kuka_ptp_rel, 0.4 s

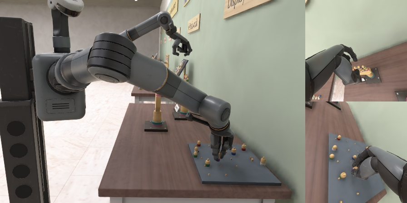R joints 83 93 -101 108 109 -28 -15, 579 -345 791, 1 1 -100, 81 58 1, 6, tips 17 35 123, 24 58 125, 6 59 124, -13 40 60. L joints 98 65 -61 70 -98 85 -151, 659 195 1123, 0 0 -100, -100 -3 0, 14, tips 17 -25 107, 26 -68 110, 6 -44 75, -13 -40 67. Torso joints 511. Base. Camera 130 -974 1156, 29 93 -23, 96 -29 3

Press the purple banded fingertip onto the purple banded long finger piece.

R: PTP_REL {A1 9.35, A2 -1.44, A3 -1.79, A4 6.07, A5 -10.52, A6 -4.19, A7 19.46}
R: GRIP(0.0)
R: SET_ring({ring_x -0.1, ring_y 1.0, ring_z -2.3})
L: PTP_REL {A1 0.21, A2 -0.17, A3 0.00, A4 -0.24, A5 -0.03, A6 0.17, A7 -0.06}
L: GRIP(14.1)
SET_torso({t1 -1.5})
